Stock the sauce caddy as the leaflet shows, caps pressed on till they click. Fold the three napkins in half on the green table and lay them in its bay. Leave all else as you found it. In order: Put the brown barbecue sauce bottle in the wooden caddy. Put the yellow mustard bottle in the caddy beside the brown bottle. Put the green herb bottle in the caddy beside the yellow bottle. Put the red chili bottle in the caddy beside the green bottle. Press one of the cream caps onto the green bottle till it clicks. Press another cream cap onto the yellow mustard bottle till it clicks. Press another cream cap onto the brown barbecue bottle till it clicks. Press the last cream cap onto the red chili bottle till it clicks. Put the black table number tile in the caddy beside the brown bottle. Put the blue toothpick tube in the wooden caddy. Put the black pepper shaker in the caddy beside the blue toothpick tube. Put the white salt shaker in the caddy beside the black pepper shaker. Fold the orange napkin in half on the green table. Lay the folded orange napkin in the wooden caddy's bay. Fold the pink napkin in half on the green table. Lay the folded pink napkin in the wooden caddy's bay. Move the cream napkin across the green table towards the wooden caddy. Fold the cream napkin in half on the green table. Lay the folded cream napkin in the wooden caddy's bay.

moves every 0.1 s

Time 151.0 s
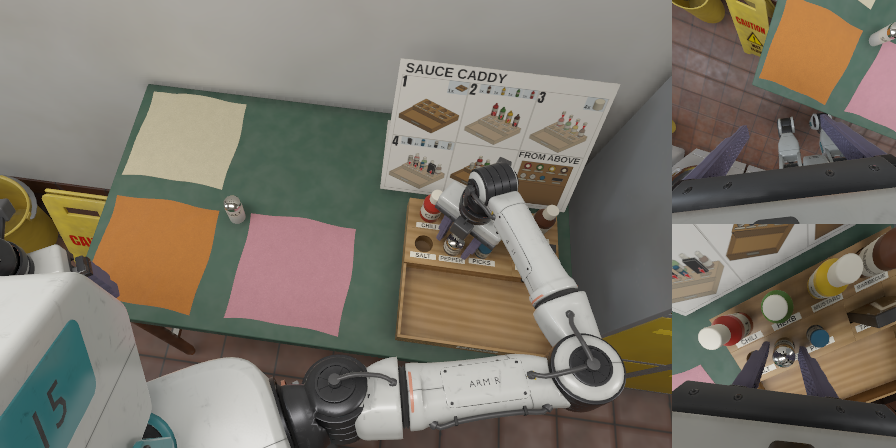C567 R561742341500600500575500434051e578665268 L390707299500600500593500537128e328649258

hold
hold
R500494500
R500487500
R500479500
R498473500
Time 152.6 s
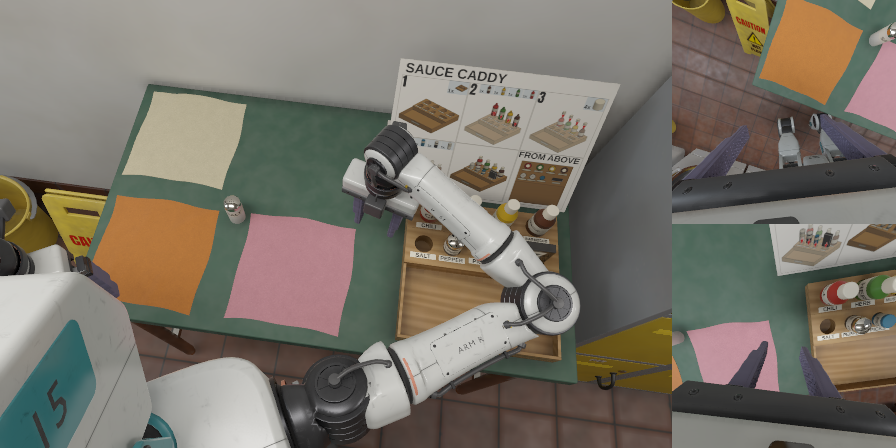C567 R516723345500600500592500460057e571673293 L390707299500600500593500537128e328649258

R449501510500490500500e476515546
R450501511500490500500e469513545
R450502513500489500500e467511542
R451504514500490501500e464510538
R451502514500490501500e465502533
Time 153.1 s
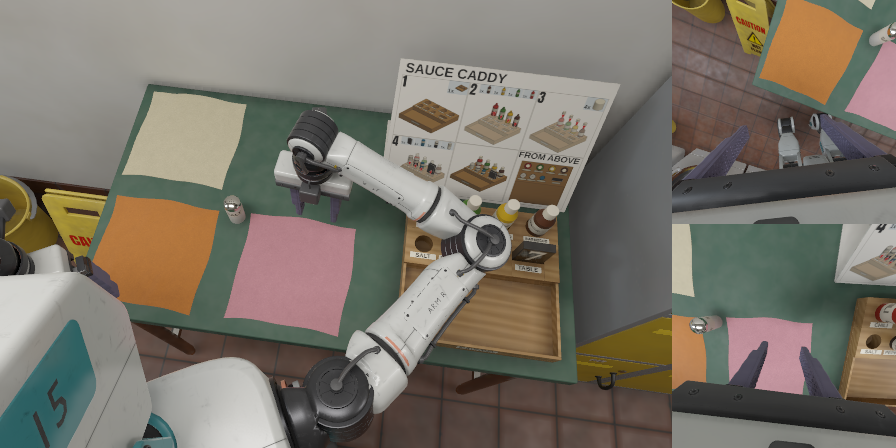C567 R488724351500600500598500479057e554681318 L390707299500600500593500537128e328649258

R450503514500490501500e463494530
R450502514501490501500e462490527
R451503514501489500500e461489524
R451503515501489500500e457493522
R451503515501490501500
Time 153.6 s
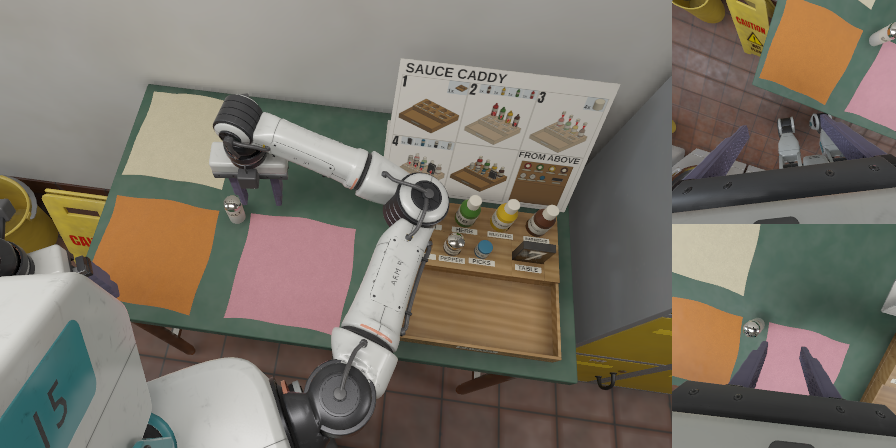C567 R460726359501600500600499499057e530677333 L390707299500600500593500537128e328649258

R454508514501491501500
R460514512501492501500
R474524508500495501500
R488531504500497501500
R497531502
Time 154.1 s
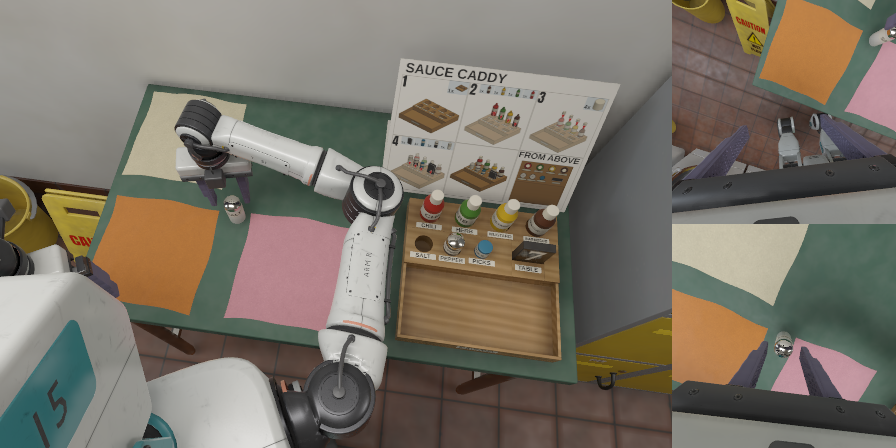C567 R445738363501600499599499510057e514680337 L390707299500600500593500537128e328650258

R500527501501500501500
R501520500
R501513500
R500506500
hold
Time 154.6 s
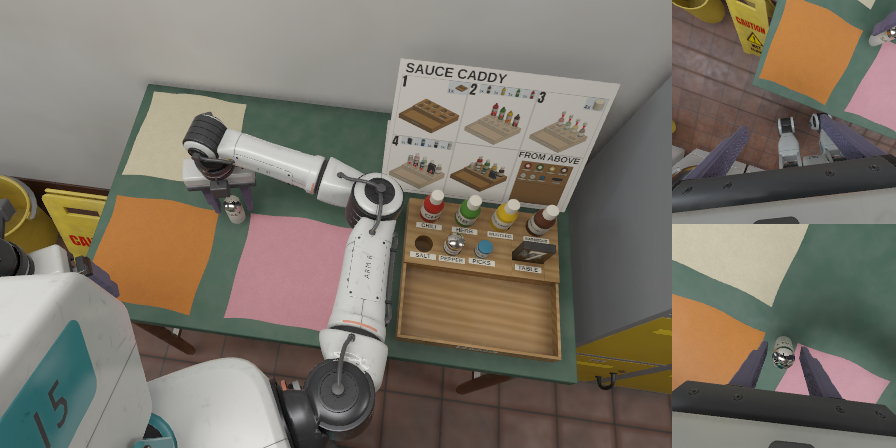C567 R445745364500600500599500510057e515685337 L390707299500600500593500537128e328650258

hold
R500500500500500500497
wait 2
R500499500500500500497
hold
R500500500500500500497
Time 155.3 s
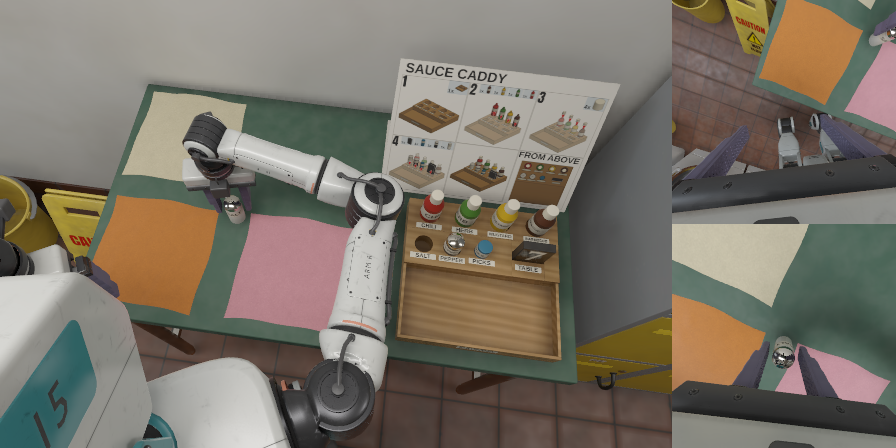C567 R445745364500600500599500510051e515685337 L390707299500600500593500537128e328650258

hold
R500500500500500500497
hold
R500500500500500500497
hold
